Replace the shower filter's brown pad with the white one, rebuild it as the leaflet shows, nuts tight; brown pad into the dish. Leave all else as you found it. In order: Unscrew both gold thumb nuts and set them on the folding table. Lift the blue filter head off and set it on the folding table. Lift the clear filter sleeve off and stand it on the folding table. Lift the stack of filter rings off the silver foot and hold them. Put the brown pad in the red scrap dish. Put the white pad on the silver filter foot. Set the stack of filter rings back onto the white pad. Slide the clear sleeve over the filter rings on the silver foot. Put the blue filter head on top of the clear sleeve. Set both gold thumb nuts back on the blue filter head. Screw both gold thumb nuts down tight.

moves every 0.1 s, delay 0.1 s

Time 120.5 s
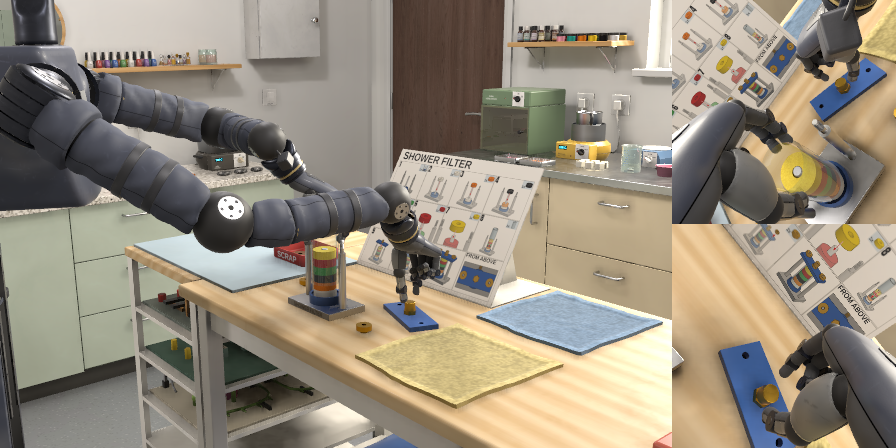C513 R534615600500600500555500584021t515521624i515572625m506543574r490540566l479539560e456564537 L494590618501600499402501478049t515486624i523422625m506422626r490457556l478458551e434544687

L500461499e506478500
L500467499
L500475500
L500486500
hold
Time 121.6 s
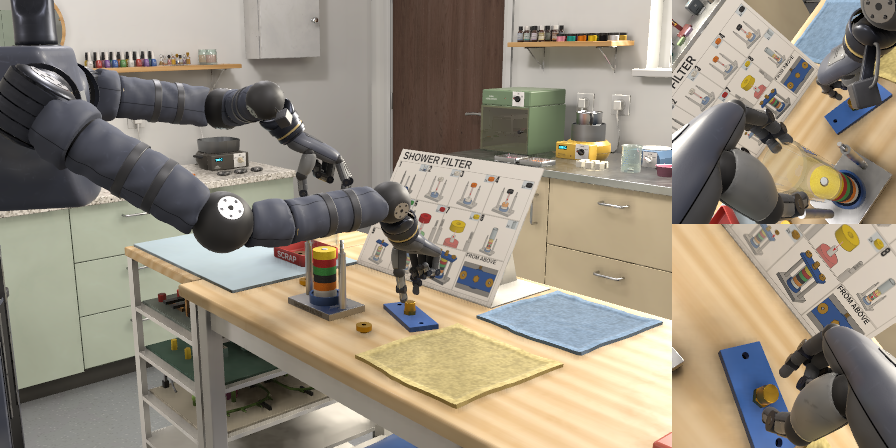C513 R534615600500600500555500584021t515521624i515572625m506543574r490540566l479539560e456564537 L494573618501600500402501478049t515486624i523422625m506422626r490457556l478458551e437533687

L500507501
L500507500
L500506500
L500507500
L500510500
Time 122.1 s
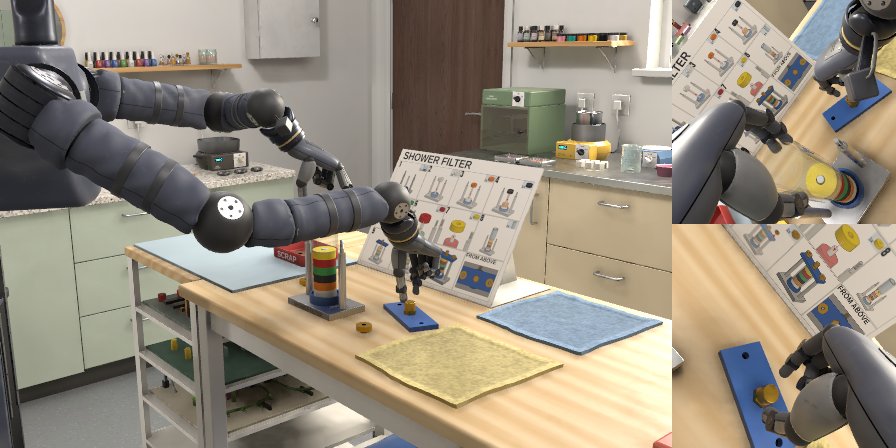C513 R534615600500600500555500584021t515521624i515572625m506543574r490540566l479539560e456564537 L494576618501600500402501478049t515486624i523422625m506422626r490457556l478458551e437535687

L499514500
L499521500500500499500
L500529500
L500532500e497512499
L500529500500500500500e497511499
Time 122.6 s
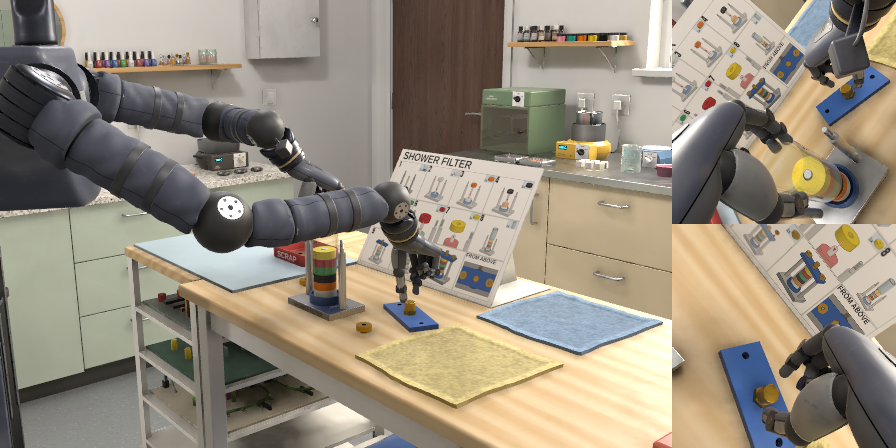C513 R534615600500600500555500584021t515521624i515572625m506543574r490540566l479539560e456564537 L494588618502600500402502478049t515486624i523422625m506422626r490457556l478458551e435541687

L500522500
L499516500
hold
L499502500
hold
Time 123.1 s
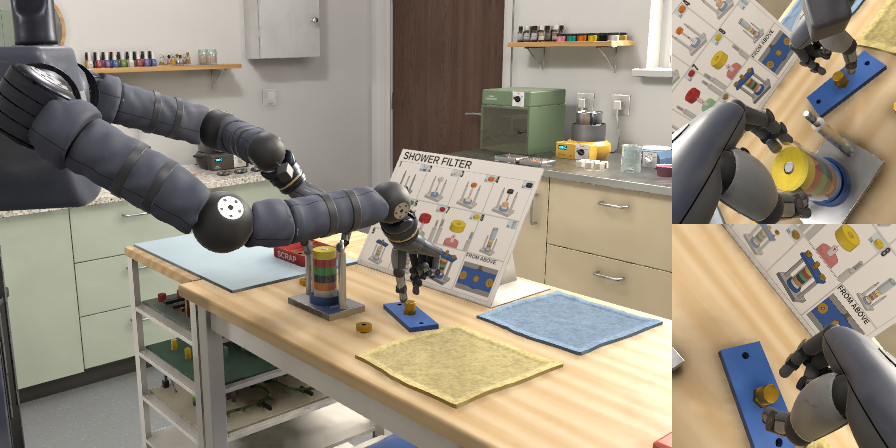C513 R534615600500600500555500584021t515521624i515572625m506543574r490540566l479539560e456564537 L494596618502600500402502478049t515486624i523422625m506422626r490457556l478458551e434545686

hold
L500499500t503479497
hold
hold
L500500499
L500502499
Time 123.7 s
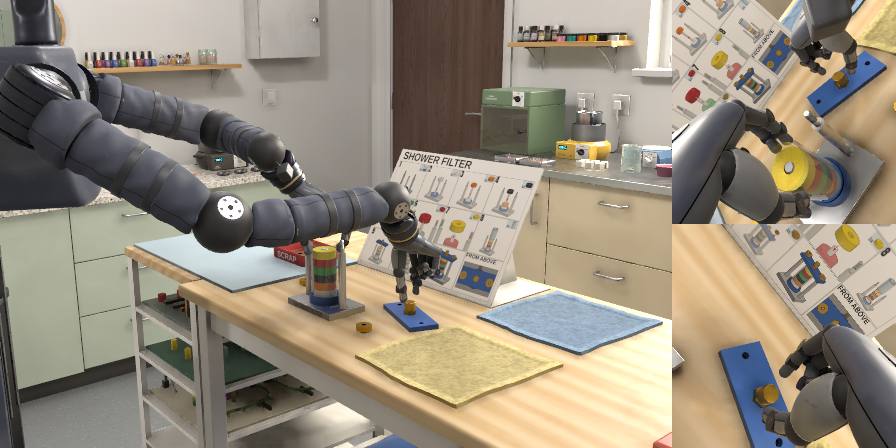C513 R534615600500600500555500584021t515521624i515572625m506543574r490540566l479539560e456564537 L494596618501600500402502478049t516486624i523422625m506423626r490457556l478458551e434545686

L500504500
L500506500t500479497
L499505500
L499503500
hold
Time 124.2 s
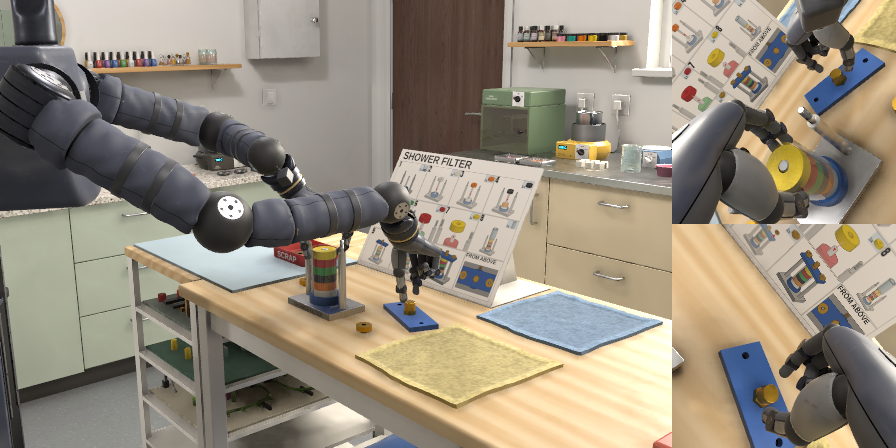C513 R534615600500600500555500584021t515521624i515572625m506543574r490540566l479539560e456564537 L493599618501600500402501478049t515486624i523422625m506422626r490457556l478458551e434547686

hold
R500505501 Lt500489499i500506499m500505499
R500510501 Lt500501500i500501500m500501500
R500514501500501501500 Lt500501500i500498500m500498500
R500514501t500504500i500496500 L500499500t500502500i500497500m500497500
R500509501500500500500t500505500 L500490500t500503500i500496500m500496500
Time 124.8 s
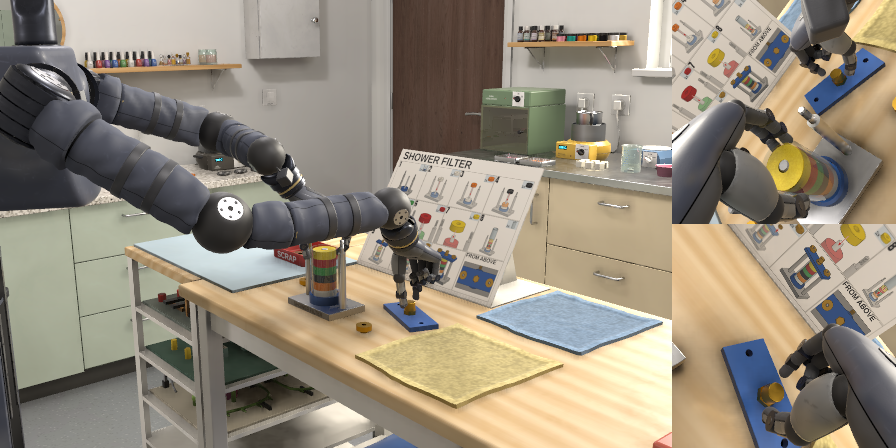C513 R534618600500600500555500583021t515521624i515572625m506543574r490540566l479539560e455565539 L494599618502600500402502478052t515489624i523422625m506422626r490457556l478458551e434547686

R500503500i500495500 L500477500t500507500i500493500m500492500r500501502l500501501
Rt500504500i500495500 L500462500i500492500m500492500r500500504l500500503e505480503
Ri500495500 L499455502500501500500r500501504l500501503e505475505
Rt500503500i500495500 L496464511500504500500t500501500l501502506
Rt499503500i500495500 L492480523500507501500t500495500i500505500m500505500r500502506l501502506
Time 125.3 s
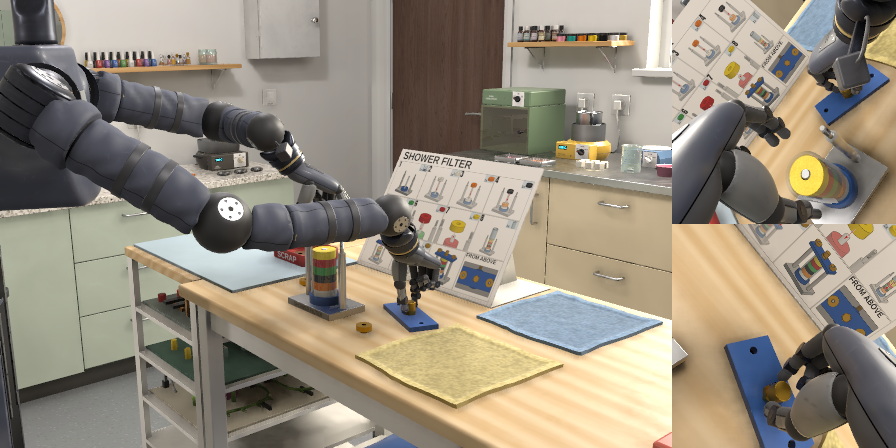C513 R534621600500600500555500583012t515527624i515565625m506543574r490540566l479539560e455565540 L494585618502600500402502479068t515495624i524412625m506412626r490458560l478459554e435539687

Rt500503500i501495500 L488493538500510501500t500488500i500512500m500512500
Rt500501500i500501500 L485501549500512501500t500488500i500512500m500512500r500501504
Rt501506499i501493498m500500499r500500499l500500499 L483506554500514501500t500489500i500511500m500511500e456496550
R499499500t501514496i502486495m500500497r500500497l501500497 L482509552500514501500t500496500i500505500e453494546
R500491500t502519494i503480493 L485519545500513501500t500498500i500504500
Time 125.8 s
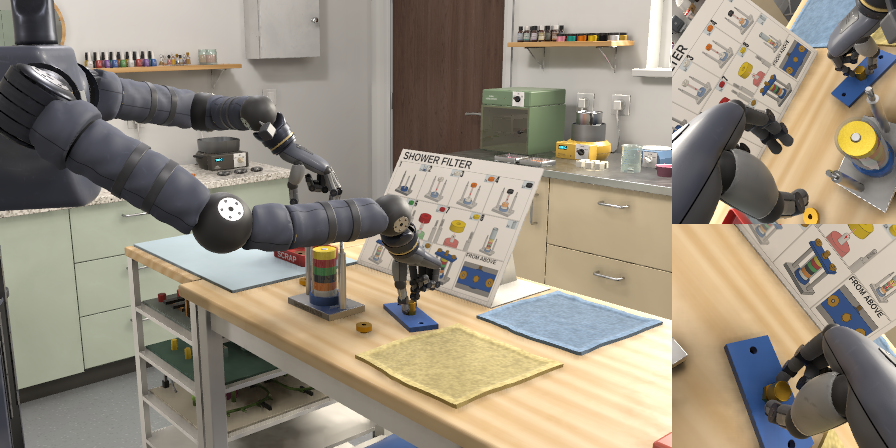C513 R534621601500600500555500583009t515529624i515562626m506543574r490540566l479539560e455565539 L487581638501600500400501498043t515483625i524425625m506425626r490460566l479461560e421536708

R500482500m500500497r500500497l501501497 L488532536500510501500t500497500
R501471500t502520494i504481493m500500497r500500497l501500497 L493545522500506500500t500496499i500502500m500503499
R500465499i503481493m500500497l500500498 L497553510t500498500i501500500m500500499
R500460499m500500497r500500497l500500498 L499555502t500499500i500499500
R500460499 L499553500i500499500m500499500e499521493
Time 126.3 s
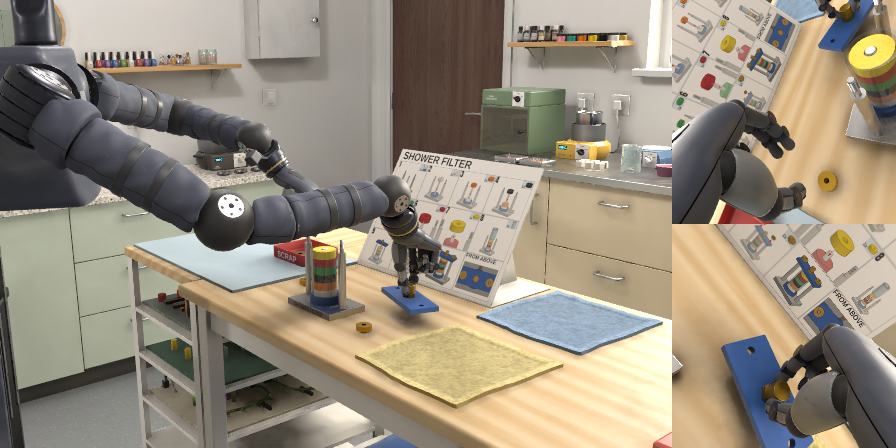C513 R534610601500600500555500583006t515531624i517560625m507544569r490540561l479539555e456563537 L482599655500600500401500513034t515478624i524429625m506429625r490460566l479461560e405541719

R500461500m500500497r500501497l500501498 L499543499
R499461501 L499531499
R497461501500499500500e508484495 L500516500
R494462502500498500500m500500497r500501498l500501498 L500505500
R486467505500496500500
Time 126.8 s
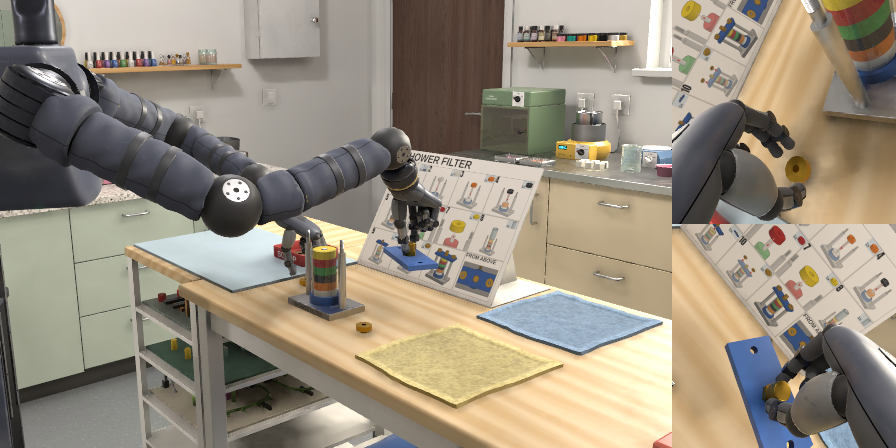C513 R534589601500600500555500584006t515531624i515561625m507544566r490541558l478540553e460557534 L482619655500600500401500513035t515478624i524428625m506428625r490460566l479461560e404550715

R478473509501494500500
R471483512500492501500m500501499r500501499l500501500
R467490514500491501500
R464495516500491501500
R464496515500491500500
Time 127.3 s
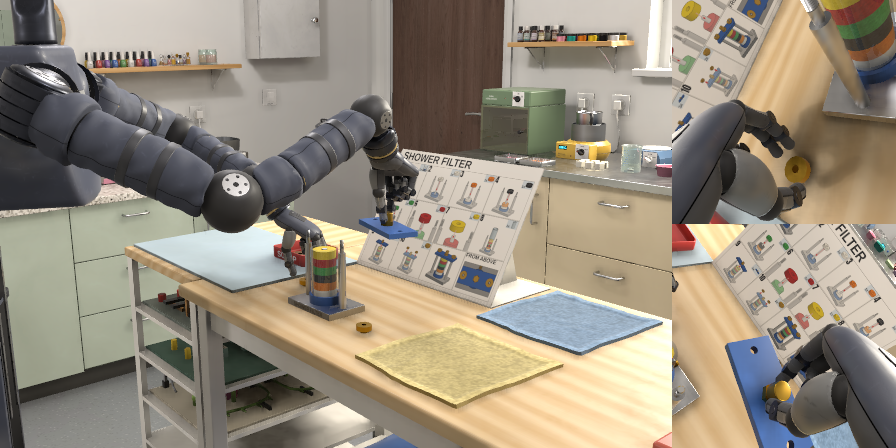C513 R522577606500600500545500589007t515531624i515561625m507545563r490542556l478542551e460556531 L482619654500600500401500513035t515478624i524428625m506428625r490460566l479461560e404550715

R465497515500491500500
R465497514500491500500
R464497515500490501500
R465497515500491501500
R471501513500492501500
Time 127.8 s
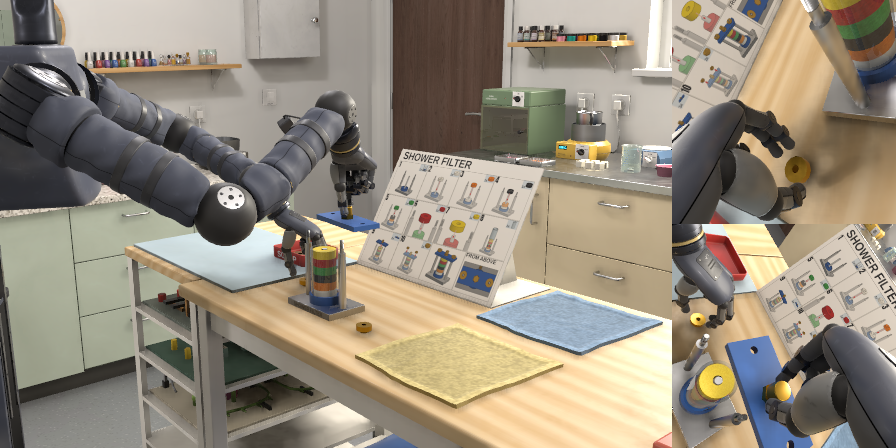C513 R503576614500600500529500596007t515531624i515561625m507545563r490542556l478542551e458560530 L482619654500600500401500513035t515478624i524428625m506428625r490460566l479461560e404550715

R478506509500494500500
R487513505
R495516502500499500500
R499512500
hold
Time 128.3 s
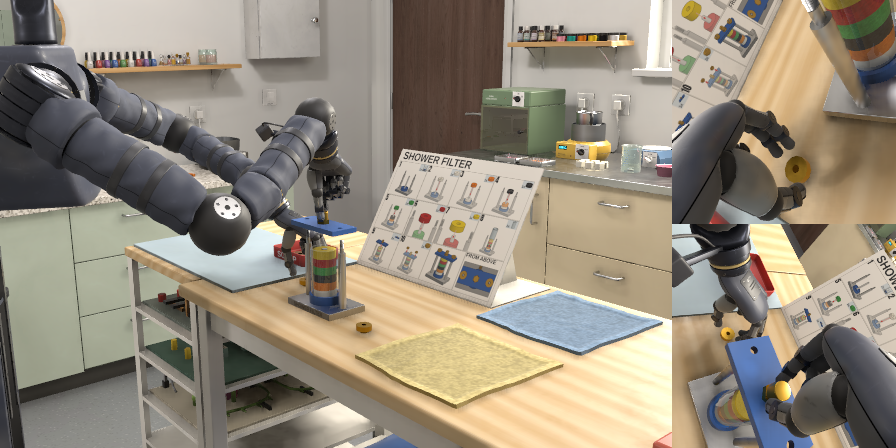C513 R493580618500600500521500598007t515531624i515561625m507545563r490542556l478542551e455564531 L482619655500600500401500513035t515478624i524428625m506428625r490460566l479461560e404550715

hold
hold
hold
R501499500501499500500
R502500500502497499500
R501503500
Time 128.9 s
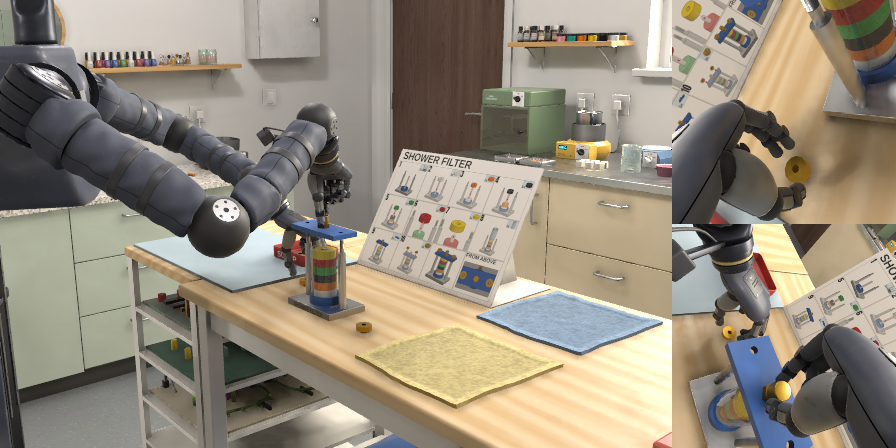C513 R493581618500600501519499598007t515531624i515561625m507545563r490542556l478542551e455565531 L482619654500600500401500513035t515478624i524428625m506428625r490460566l479461560e404550715

R500505499
R500505500
R500504500
hold
hold
